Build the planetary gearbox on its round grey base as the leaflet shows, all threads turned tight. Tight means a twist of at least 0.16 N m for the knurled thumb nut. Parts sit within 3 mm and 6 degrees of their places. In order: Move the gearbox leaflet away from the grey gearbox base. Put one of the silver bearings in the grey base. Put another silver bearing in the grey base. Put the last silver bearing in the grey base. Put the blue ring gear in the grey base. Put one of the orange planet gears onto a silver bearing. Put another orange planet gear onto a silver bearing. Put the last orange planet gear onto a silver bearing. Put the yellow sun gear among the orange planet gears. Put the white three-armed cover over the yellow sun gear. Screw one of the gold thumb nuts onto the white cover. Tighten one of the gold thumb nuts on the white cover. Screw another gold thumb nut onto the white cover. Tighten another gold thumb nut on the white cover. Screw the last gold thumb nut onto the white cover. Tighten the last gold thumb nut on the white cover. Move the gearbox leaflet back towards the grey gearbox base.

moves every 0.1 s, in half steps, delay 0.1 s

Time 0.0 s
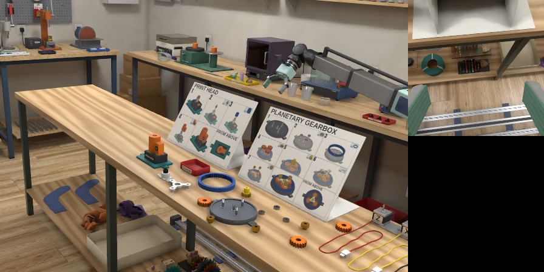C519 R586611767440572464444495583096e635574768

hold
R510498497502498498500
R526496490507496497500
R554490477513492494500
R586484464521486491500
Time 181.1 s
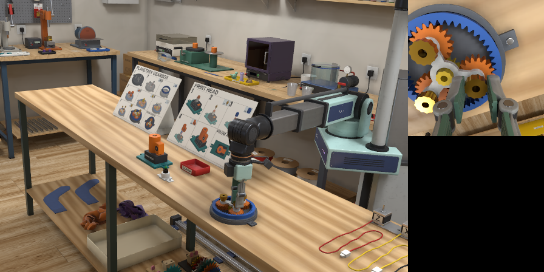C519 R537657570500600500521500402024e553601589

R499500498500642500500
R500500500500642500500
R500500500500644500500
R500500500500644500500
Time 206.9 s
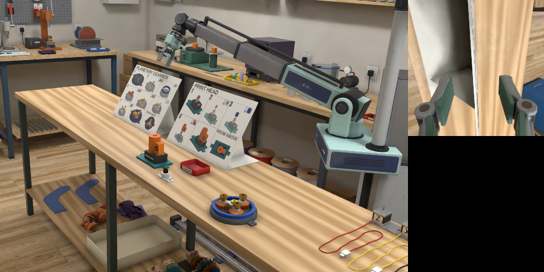C519 R455594825461587469432450447050e497552829

R494518495500500500490
R485536489
R473562480
R467574475
R468574474
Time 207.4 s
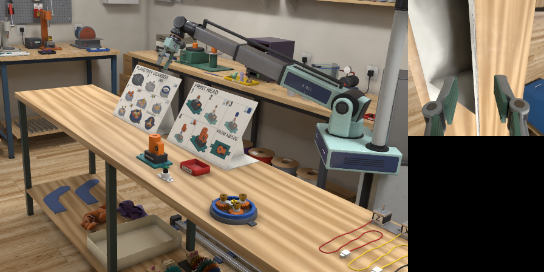C519 R453600823461587469432450447040e495557828

R472564478
R481546484
R487530489
R494516495
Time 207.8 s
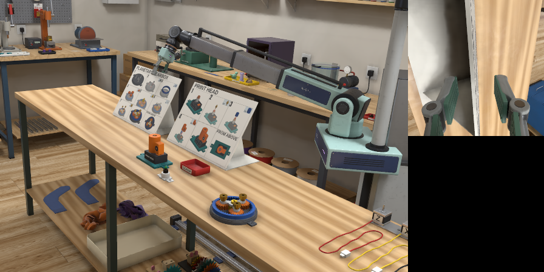C519 R447611819461587469432450447040e490567824

hold
hold
R500500500501500502460
hold
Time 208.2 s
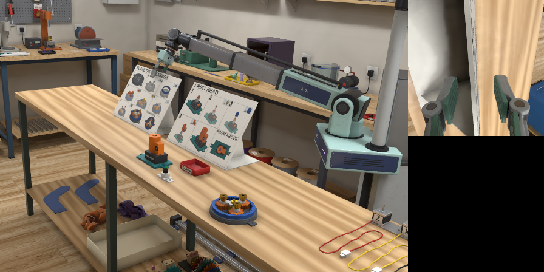C519 R447613819461587469432450447040e490569823

hold
hold
hold
hold
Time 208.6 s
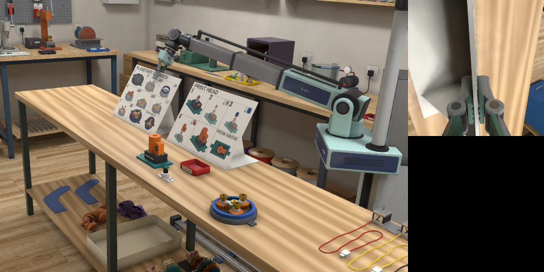C519 R447613819461587469432450446002e490569823

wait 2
R500488500
R500474500
R500448500
R500426500
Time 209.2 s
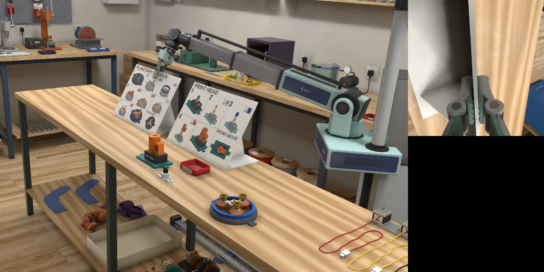C519 R447612819461587469432450446002e490568823

R500408500
R499398498
R493392493
R481392484
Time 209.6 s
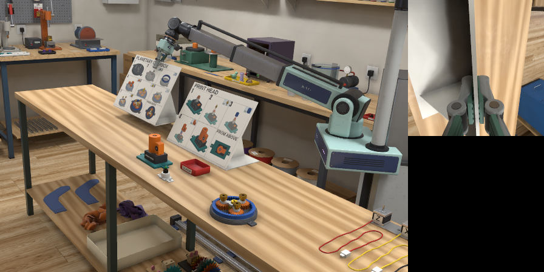C519 R447598819461587469432450446002e489555823

R466392473
R453392462
R444392454
R438394449
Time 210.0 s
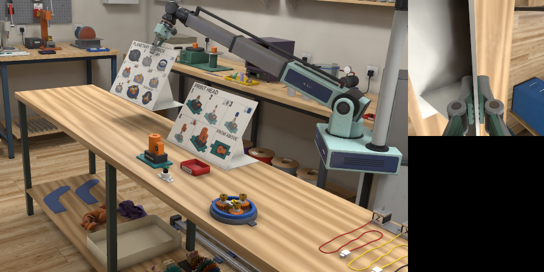C519 R441579815461587469432451446002e484537820

R440404452
R444418457
R458442466
R471464477
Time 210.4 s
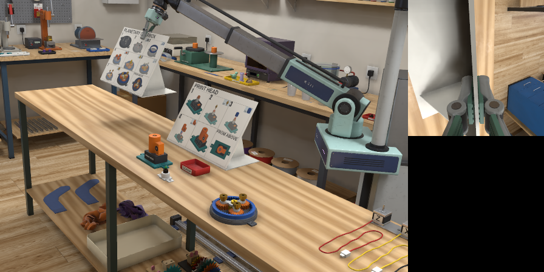C519 R431562806461587469432451446002e474522813

R486484488
hold
R500498500
hold
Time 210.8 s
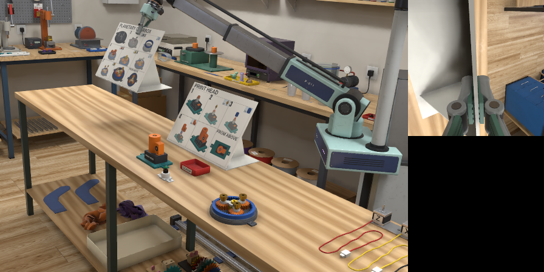C519 R427557803461587469432450446002e470518810

hold
B498501500
B494505500
B489512500
R502496496 B483519500
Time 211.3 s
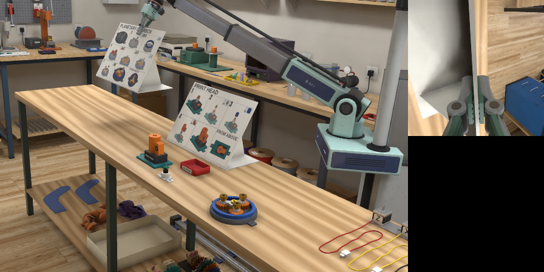C519 R428557802461587469432450446002e471518810

B477524500
B472529500
B467534499
B463538499
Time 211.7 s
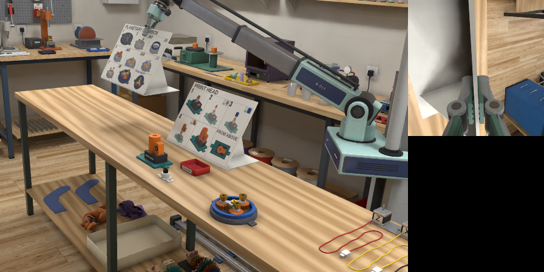C519 R438557790461587469432450446002e479518799

B459542500
B456545500
B454548500
B452550500
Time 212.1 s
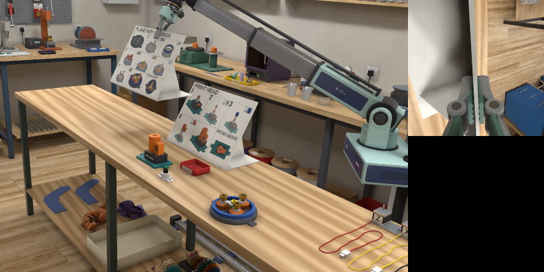C519 R455557769461587469432450446002e495518780

B451550500
B451551499
B452550499
B453549499
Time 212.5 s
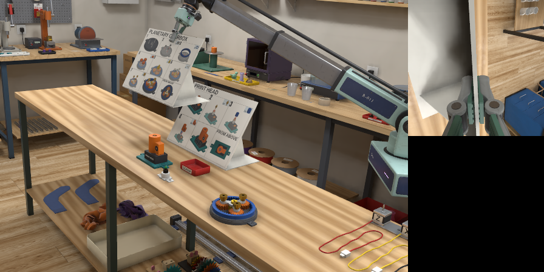C519 R474557746461587469432450446002e514518756

B455547500
B457544500
B460540500
B464537500
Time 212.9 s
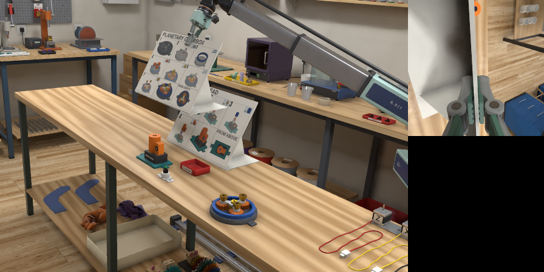C519 R491557724461587469432450446002e532518734

B469533500
B474527500
B479521499
B484516499
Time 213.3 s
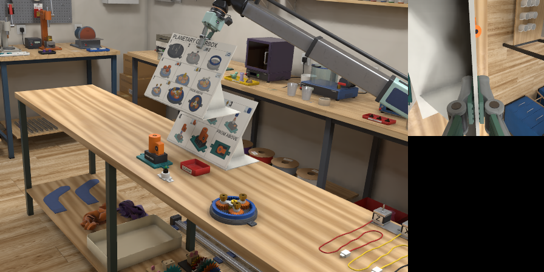C519 R503557709461587469432450446002e545518718

B490510500
hold
hold
hold
